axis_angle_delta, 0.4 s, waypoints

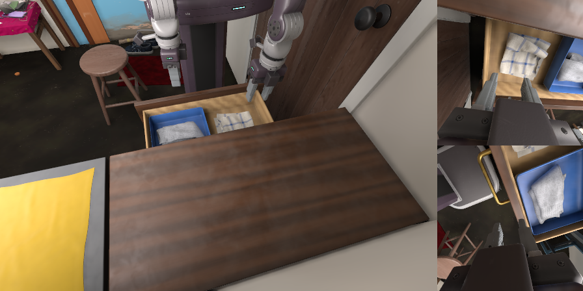R 262 -172 157, 6 -1 -100, 98 -17 6, 32. L 396 70 150, 0 -13 -99, 0 -99 13, 46. Base. Camera 828 -184 643, -49 15 -86, 26 97 2

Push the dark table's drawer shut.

right position: -2.8 6.8 -2.2; rotation: 0.23 -0.15 0.96 9.8
left position: -0.6 0.8 2.6; rotation: 1.00 0.03 -0.06 7.0; gripper: 5.0
base: 0.0 0.0 0.0
